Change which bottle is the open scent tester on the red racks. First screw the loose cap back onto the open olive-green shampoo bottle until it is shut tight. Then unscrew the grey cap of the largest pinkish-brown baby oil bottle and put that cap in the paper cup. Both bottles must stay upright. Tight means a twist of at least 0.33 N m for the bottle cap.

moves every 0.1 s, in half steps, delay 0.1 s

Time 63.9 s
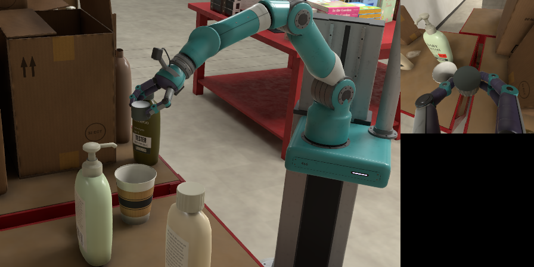C524 R475615535440556443431500572036t500475622i510525623m490526623e564571603

R516544407501502498500
R516542414501504498500
R511534436
R507528457501502498500
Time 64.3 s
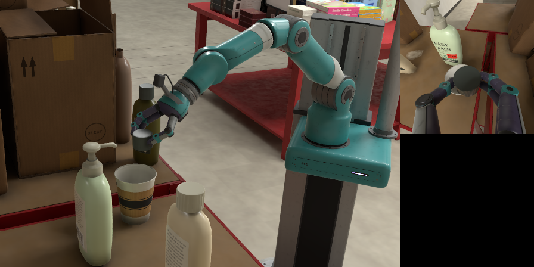C524 R478624516440557445432500574036t500475622i510525623m490526623e562580591

R503514481
hold
R500500500499500502500
hold
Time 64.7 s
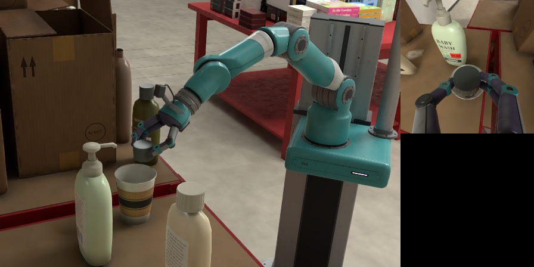C524 R478627513440558445433500574036t500475622i510525623m490526623e561584587

hold
R487508487502500497500
R474516474503500495500
R474532471507500493500
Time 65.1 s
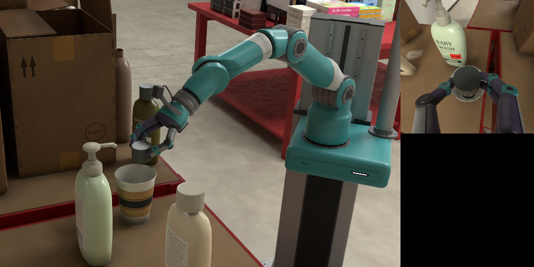C524 R477628511440559446433500574036t500475622i510525623m490526623e560586586

R483540479507500493500
R492538490506500494500
R496534495
R498522499
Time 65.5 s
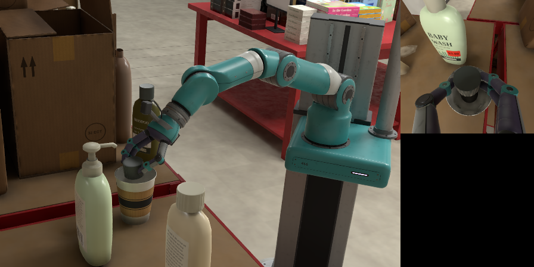C524 R473636507443564449433500574036t500475622i510525623m490526623e555599581

hold
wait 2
Rt500513497i500490498m500489498
Rt500499500i500499500m500499500
Rt500499500i500501500m500501500
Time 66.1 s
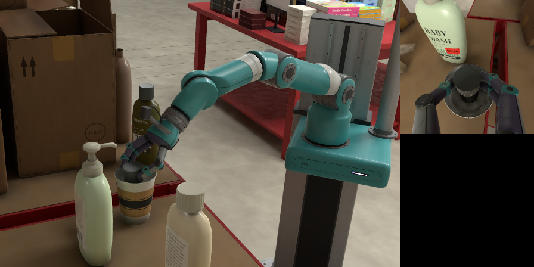C524 R473638507443564448433500574037t500474622i510526623m490526623e554600581

Rt500498500i500503500m500503500
Rt500498500i500503500m500503500
hold
hold
hold
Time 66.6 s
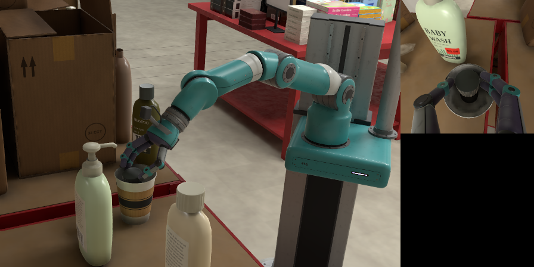C524 R473638507443564448433500574044t500471622i510529623m490529623e554600581

Rt500499500i500501500
hold
R506490506
R520474518
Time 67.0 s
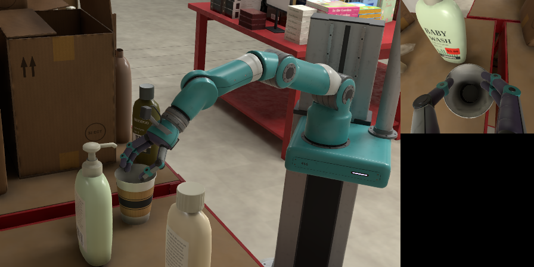C524 R473638507443564448433500574045t500470622i510529623m490529623e554600581

R535456530
R546444542501500498500
R552438548503500495500
R554434550
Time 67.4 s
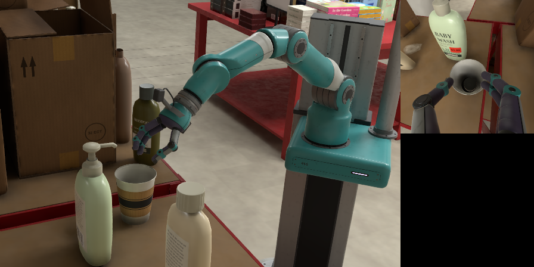C524 R481628514443564448433500574045t500470622i510529623m490529623e560585586

R553436547503500495500
R548440544
R541450536504500498500
R528464526
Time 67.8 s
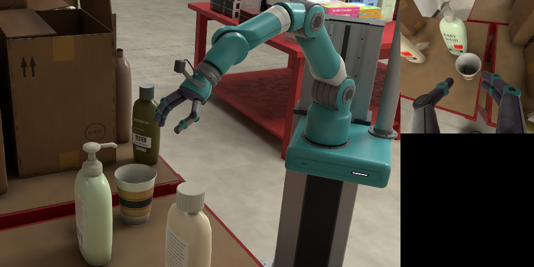C524 R491615524444566449433500574045t500470622i510529623m490529623e570571595

R517480514
R506492506501500498500
hold
hold
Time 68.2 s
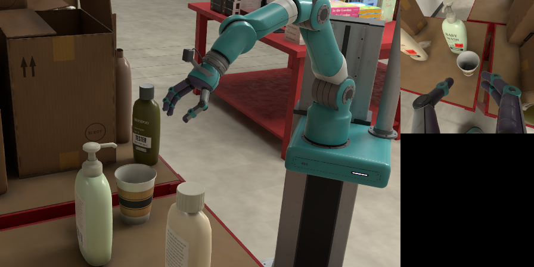C524 R495611526445567450433500574045t500470622i510529623m490529623e575567599

hold
hold
hold
hold
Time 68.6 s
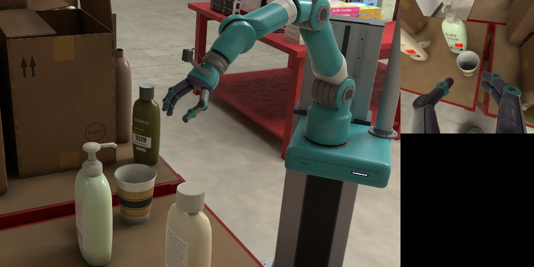C524 R495611526445567450433500574045t500470622i510529623m490529623e574567599

hold
hold
hold
hold
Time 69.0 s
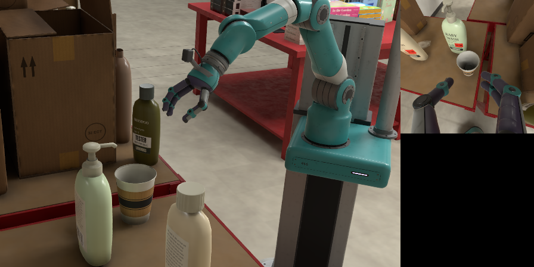C524 R495611526445567450433500574045t500470622i510529623m490529623e574567599

done
